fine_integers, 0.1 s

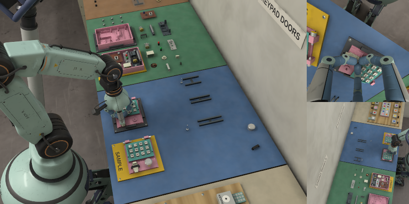R 235 63 25, 4 0 -100, 1 100 0, 5, tips 0 -11 132, 10 5 133, -9 5 133. Base. Camera 239 -706 936, 10 66 -74, 97 -22 -6
23501,6268,2462,133,30973,-30,545,0,-1096,13225,963,509,13285,-914,481,13281,0,0,0

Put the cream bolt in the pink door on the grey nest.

23502,6268,2465,134,30974,-29,1247,0,-1496,13225,1363,709,13285,-1314,681,13281,-15,24,0
